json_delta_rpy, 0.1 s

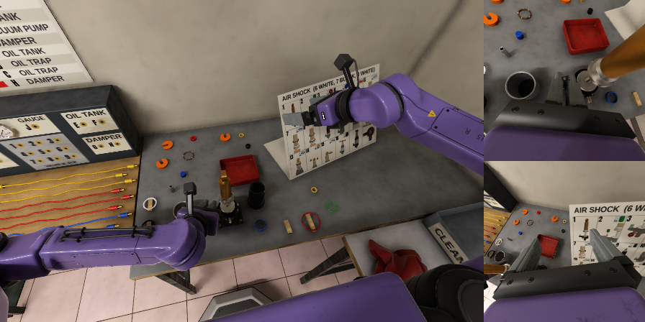R 517 -266 288, 71 34 -62, 43 -90 0, 94. L 401 16 88, 66 -26 -70, -37 -93 1, 12. Base. Camera 123 -17 651, 59 -13 -80, -22 -98 0

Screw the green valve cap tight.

{"left": {"position": {"x": 0.1, "y": -0.1, "z": 0.0}, "rotation": {"roll": 0.2, "pitch": 0.1, "yaw": -3.2}, "grip": 0.00}}
